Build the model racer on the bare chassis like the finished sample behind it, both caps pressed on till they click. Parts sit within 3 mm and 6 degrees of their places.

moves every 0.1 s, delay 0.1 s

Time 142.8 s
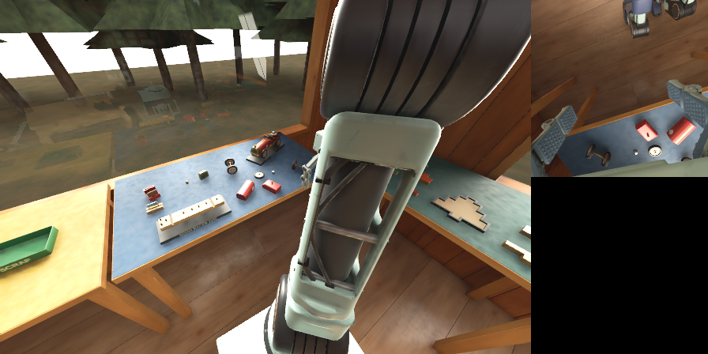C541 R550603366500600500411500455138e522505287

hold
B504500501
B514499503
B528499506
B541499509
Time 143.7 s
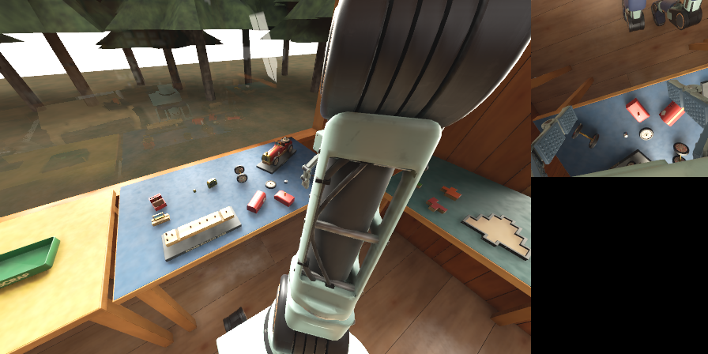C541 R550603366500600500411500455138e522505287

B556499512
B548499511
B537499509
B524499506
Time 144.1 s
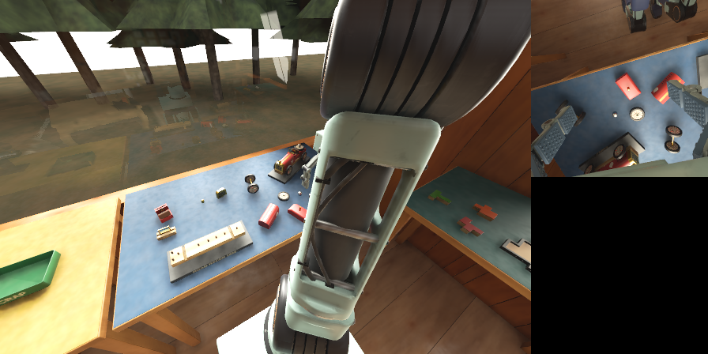C541 R550603365500600500411500455138e524505284

B510500502
hold
hold
hold
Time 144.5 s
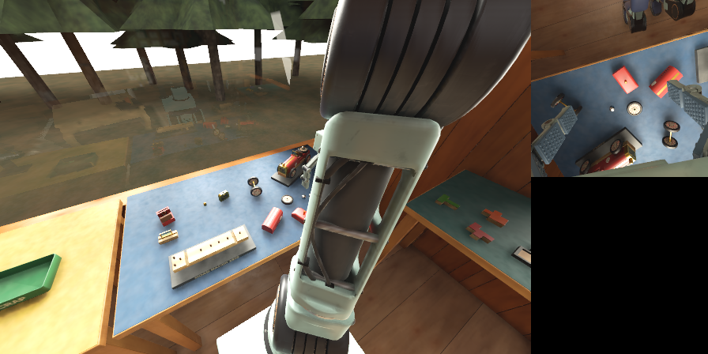C541 R550603366500600500411500455138e522505287

hold
hold
R490506508500494500480
R479514518500487500500
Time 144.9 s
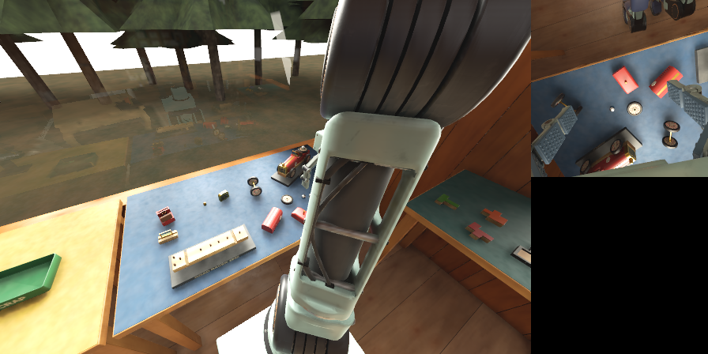C541 R550603366500600500411500454138e522505287

R469521527500481500500
R463525532500477500500
R459527534500476500500
R458528535501475500500
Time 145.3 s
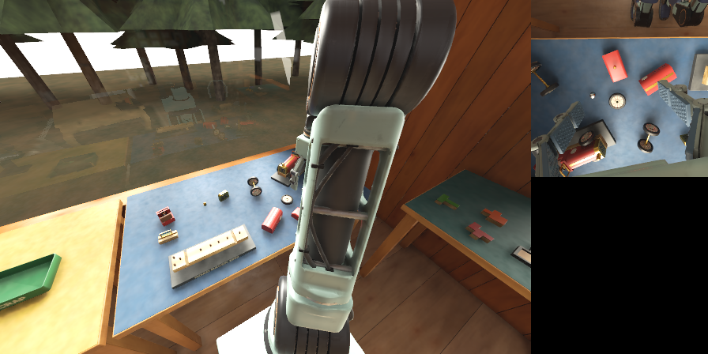C541 R535613378500600500429500430118e522507297

R459527535501475501500
R459527535501475501500
R459527535501475500500
R459526534501476500500
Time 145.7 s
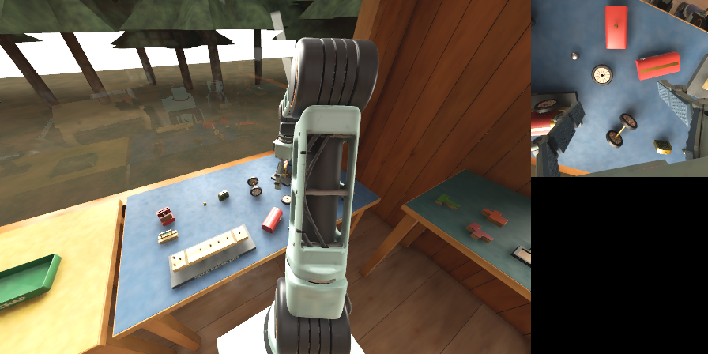C541 R515626395500600500465500406118e518517317

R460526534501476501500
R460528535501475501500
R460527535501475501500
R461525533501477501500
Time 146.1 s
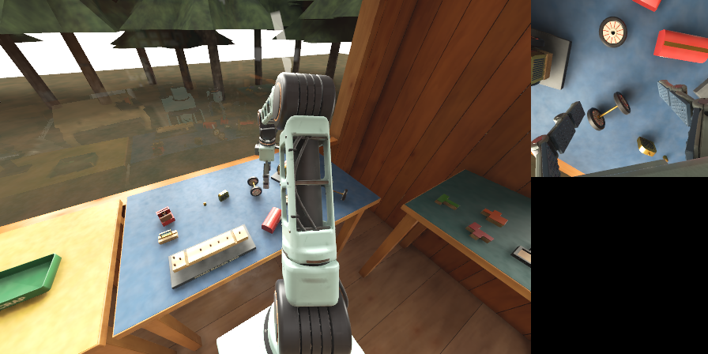C541 R499637408500600499497499400118e515527329

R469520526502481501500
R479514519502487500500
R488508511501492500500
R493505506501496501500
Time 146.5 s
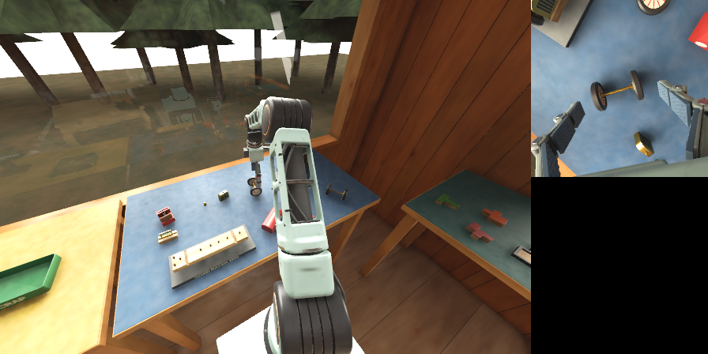C541 R487645419500600500522500403118e510539340

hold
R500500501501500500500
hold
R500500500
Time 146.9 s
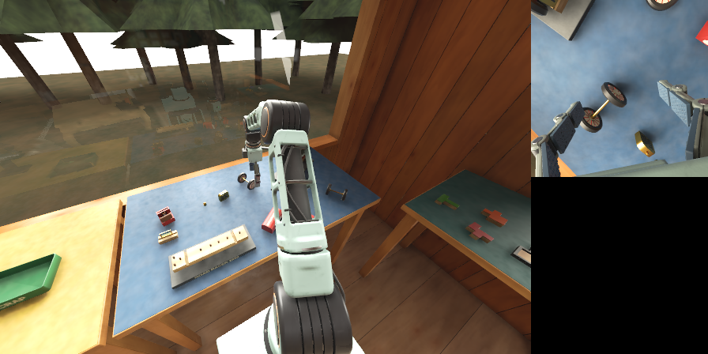C541 R486646420499600501525501403118e509541341

hold
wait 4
R494499504500491500500
R487499510500482500500
R481500515500474500500
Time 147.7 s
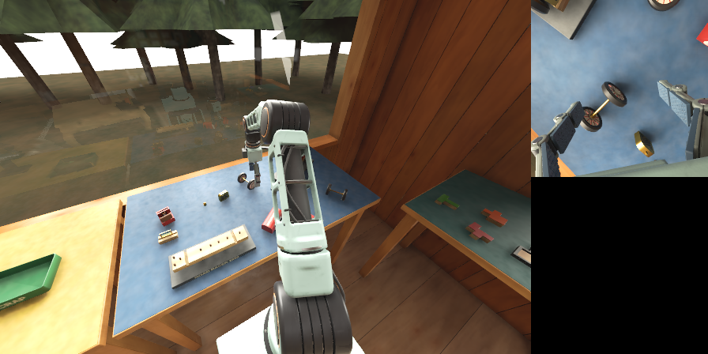C541 R484645421499600501534501406118e509544343

R477500517500469500500
R480500515500474500500
R487500510500482500500
R493500506500489500500
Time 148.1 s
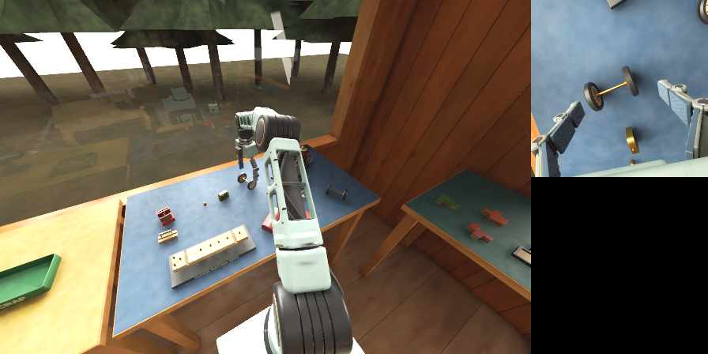C541 R477645427499600500565500424118e506551347

R496502503501494500500
R498515502
R499527501
R500531500
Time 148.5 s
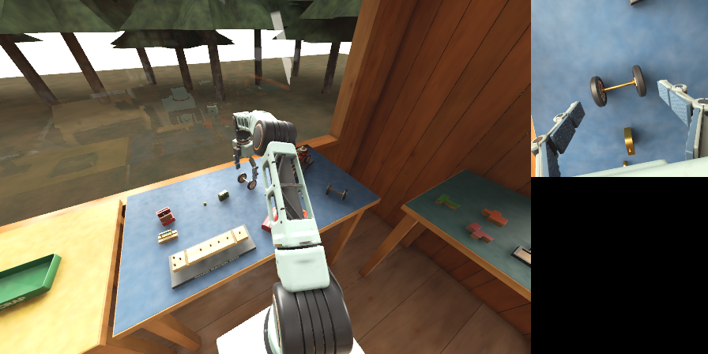C541 R474649429499600500573501431118e504556350

R500527500
R500517500
R500510500500500500464
R500504500
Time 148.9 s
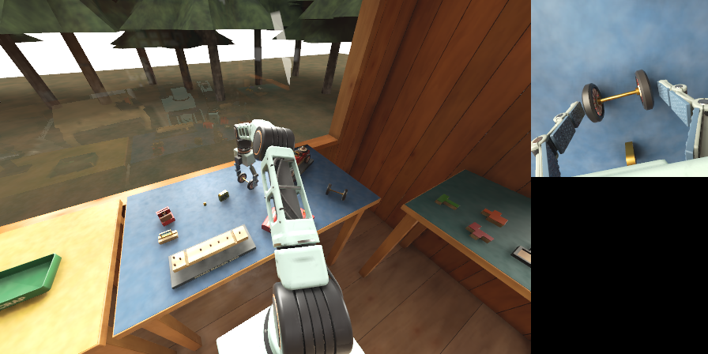C541 R474659428499600500573501431118e504560351

hold
hold
hold
hold
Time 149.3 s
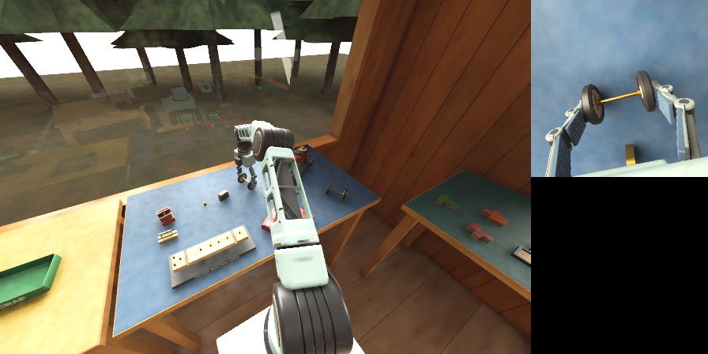C541 R474660428499600500573501431093e504560351

R500498500
R500489499
R498477496
R493468483500501500500
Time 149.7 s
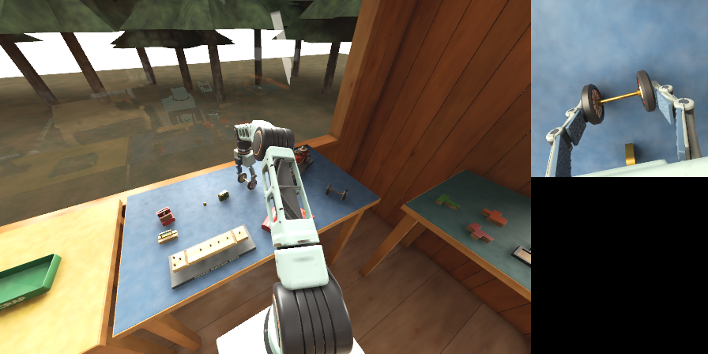C541 R474657428499600500573501431093e505557350

R486465468499503500500
R480469455499504500500
R477475446499505500500
R476482441499505500500
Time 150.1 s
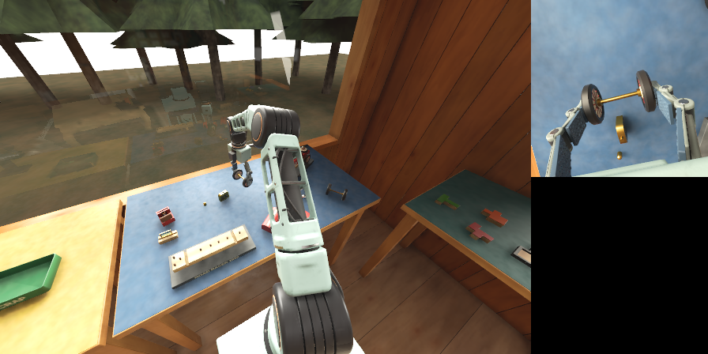C541 R468643413499600500569501428093e504537337

R476486441499505500500
R474489440499505500500
R474491439499506500500
R476493441499506500500
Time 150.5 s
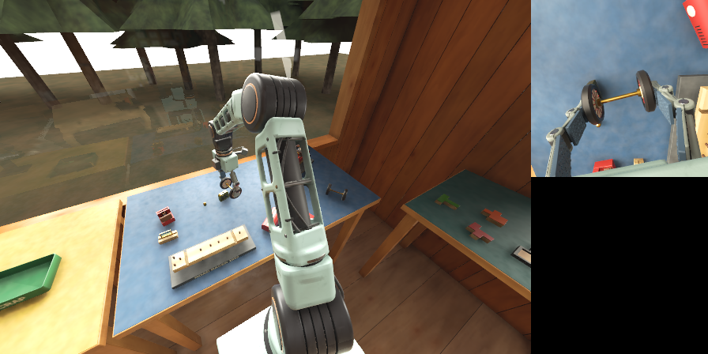C541 R458638390499600501564502423093e502525326

R476495441499505500500
R475497440499505500500
R474498440499505500500
R474499439499505500500
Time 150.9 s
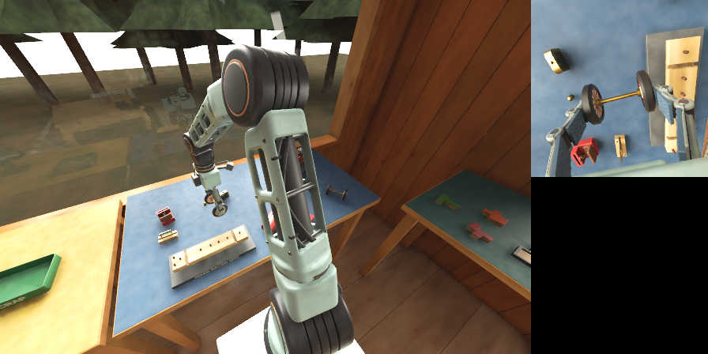C541 R446636361499600501556502417093e498514308

R475500440499505500500
R475503440499506500500
R476505444499505500500
R480507453499504500500
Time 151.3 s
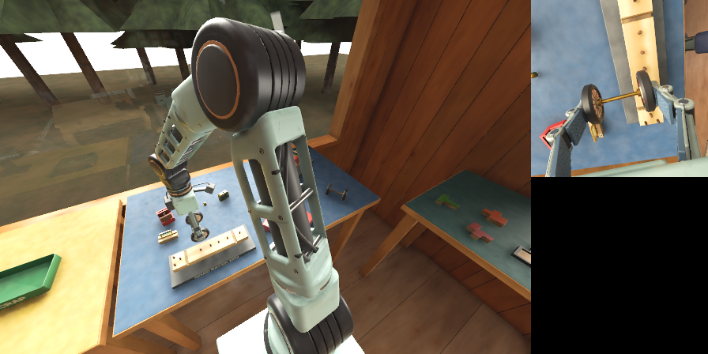C541 R436636338499600501550501413093e495511300

R485507465499503500500
R492507481
R496506491499501500500
hold
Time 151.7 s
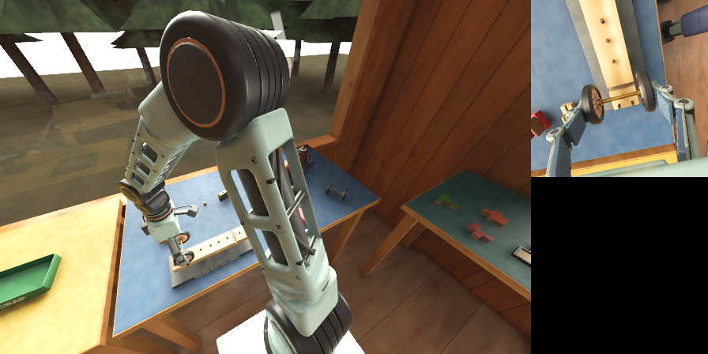C541 R430639322499600501546501411093e491511296

hold
hold
R500509500
R500519501
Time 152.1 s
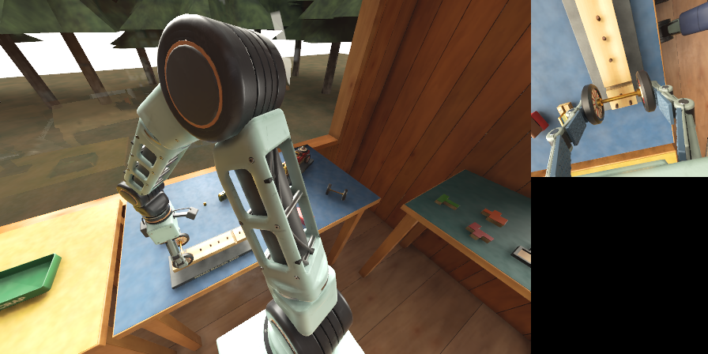C541 R429640321499600500546500411093e491511296

R500523501
R500521500
R500517499501500501500
R500514500
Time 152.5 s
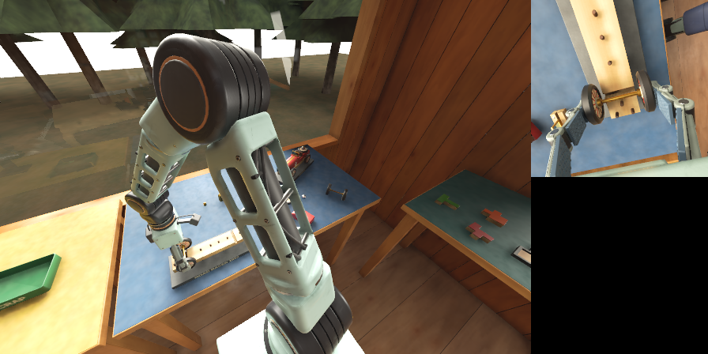C541 R429649322499600500546500411093e486515300

R500510500
R500509500
R500507500
R500505500
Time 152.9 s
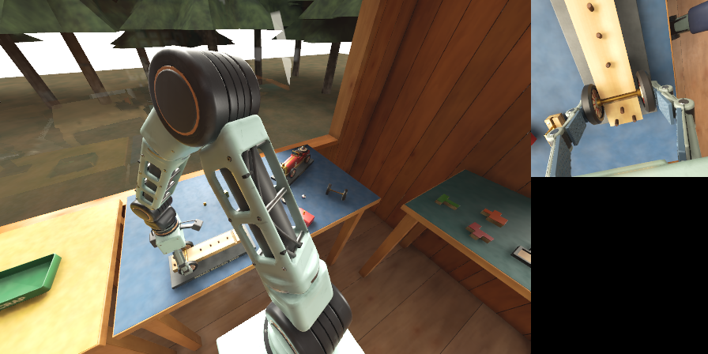C541 R429654322499600500546501411093e483517302

hold
hold
R500501500500500500519
hold
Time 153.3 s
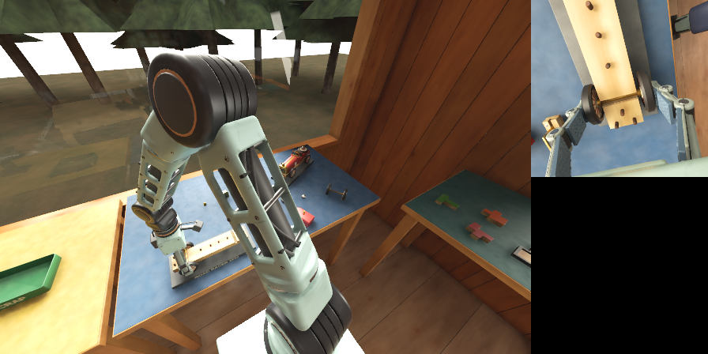C541 R429655322499600500546501411093e483517303

hold
hold
hold
hold
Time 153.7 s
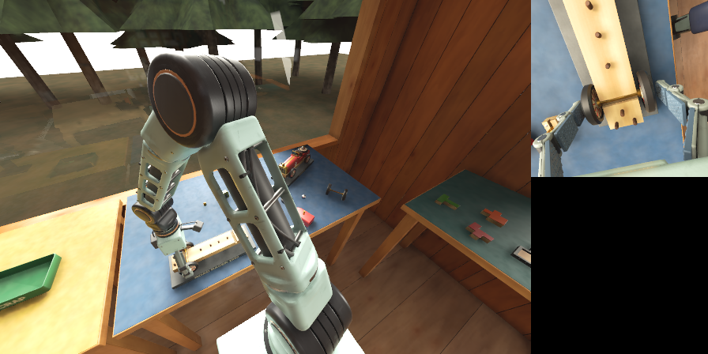C541 R429655322499600500546501411112e483517303

R500492500
R500477500
R503468502500501500500
R509469505500504500500
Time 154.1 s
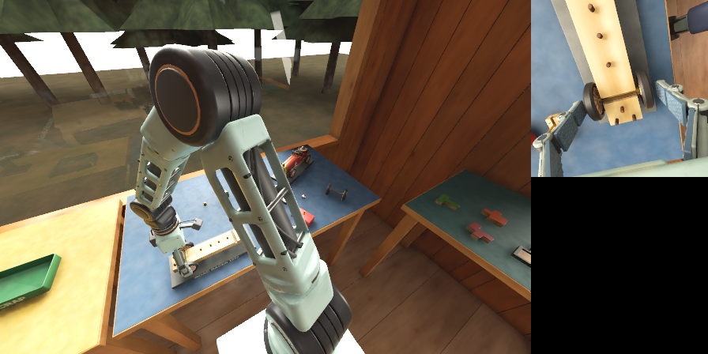C541 R429651321499600500546501411112e485515301

R521477511500509500506
R536483519500516500500
R549488526499522499500
R556492530499525499500
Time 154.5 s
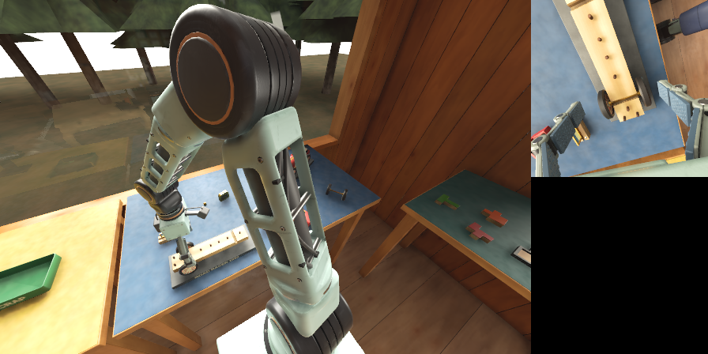C541 R438640326498600501533502406118e495510294

R557496531500526500500
R558498531500526500500
R558499532500526499500
R557500531500526499500
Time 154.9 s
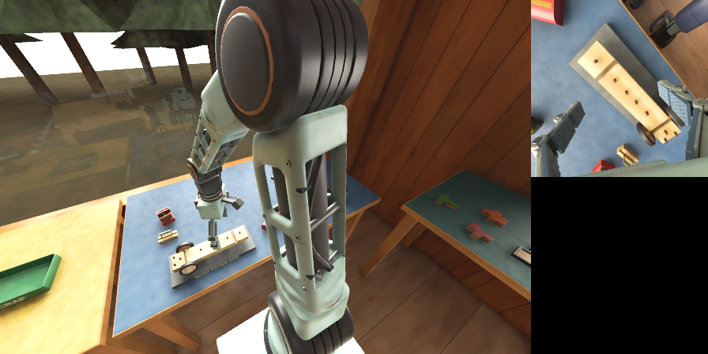C541 R466637341498600500490500401118e507506291

R558501531500526499500
R559501531500526499500
R558502532500526499500
R558503532501526499500
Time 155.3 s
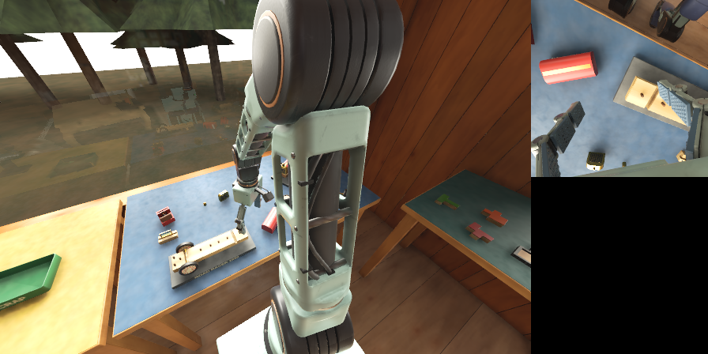C541 R492638355498600500452500412118e512507295

R558503532501526499500
R557503531500526499500
R558503532500526499500
R557504531500526499500
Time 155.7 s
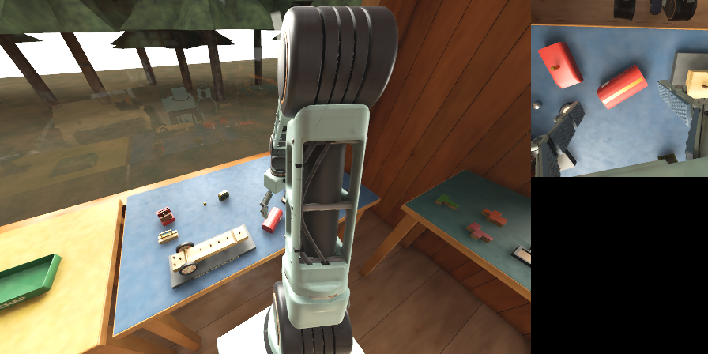C541 R517639369499600500421499438118e517511305

R558504531501526499500
R558505532501526499500
R558505531501526499500
R559505531500526499500
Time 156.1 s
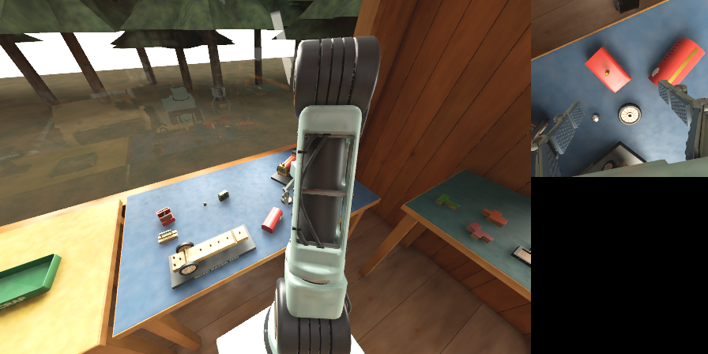C541 R539641381499600501405500469118e521516314

R558505531500526499500
R558505532501526499500
R556505531501525499500
R557505531501525500500
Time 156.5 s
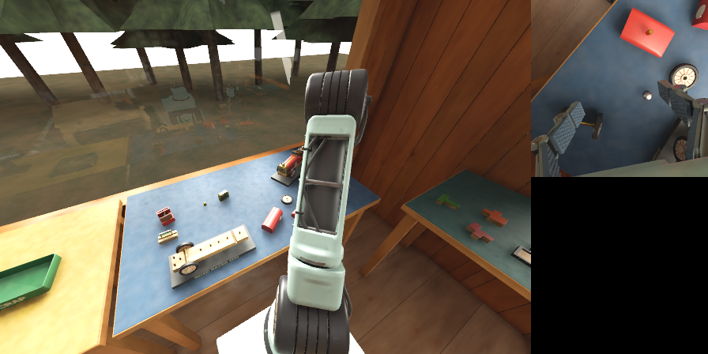C541 R568643396500600500401500513118e533530331

R552506529501523500500
R541505522501519499500
R527503515501513499500
R515501509501507499500
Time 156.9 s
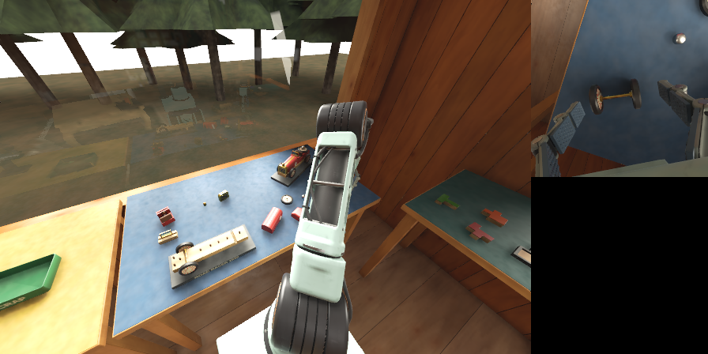C541 R587645406500600500409500542118e541542339

R507500505
hold
R500500500
hold
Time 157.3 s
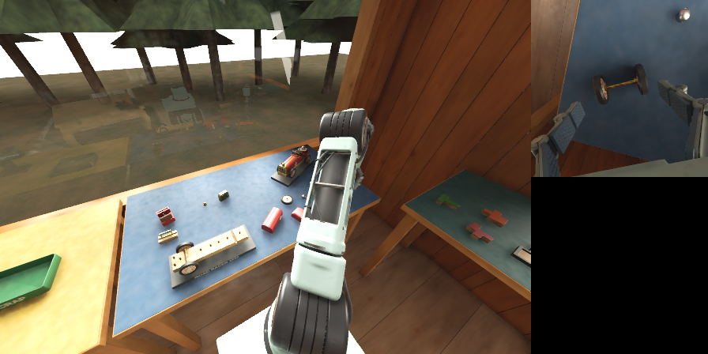C541 R592645409501600500412500547118e543546341

hold
R498514500500501500500
R497529500500502500500
R497533501
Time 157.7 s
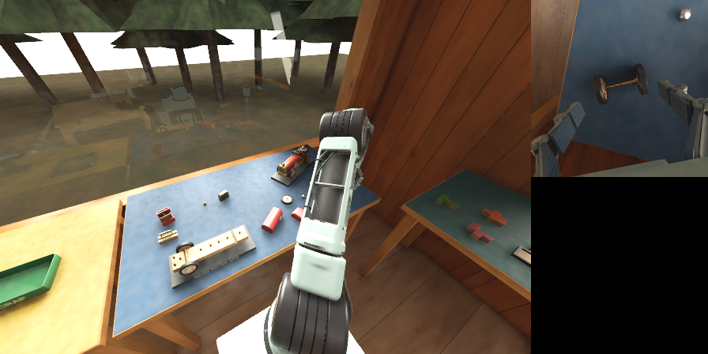C541 R591649409501600501412500548118e543548342

R499525501
R500516500
R500511500
R500505500
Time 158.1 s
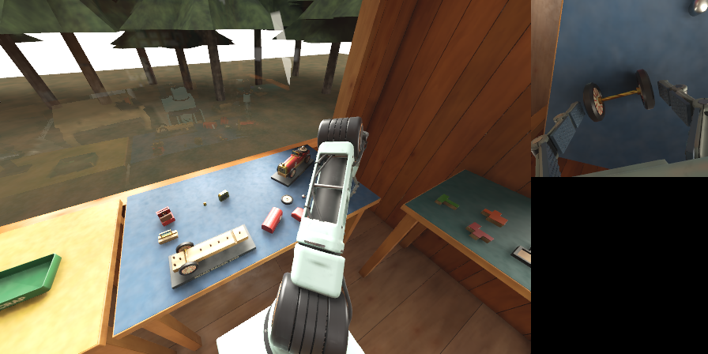C541 R591659409501600501413501549118e544552344

hold
hold
R500499500500500500464
hold
